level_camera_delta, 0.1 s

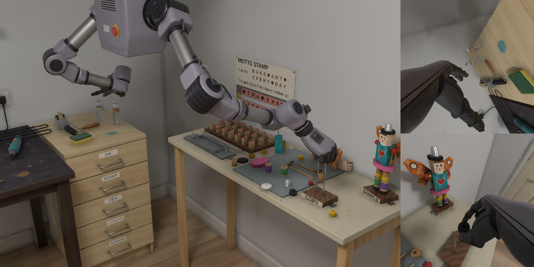R 415 676 1439, 23 91 36, 75 7 -66, 12, tips 14 27 125, 22 66 126, 5 44 66, -12 42 59, -28 39 53. L -512 631 2156, -90 42 11, -23 -24 -94, 96, tips 15 12 123, 26 -105 124, 5 -106 125, -16 -106 122, -40 -102 103. Base. Camera 1643, -1 37 93, 100 3 0

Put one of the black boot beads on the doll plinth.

R500523500500500500488t502508498i499493498m500500500r500500500l500499499 L500500500 B500500500
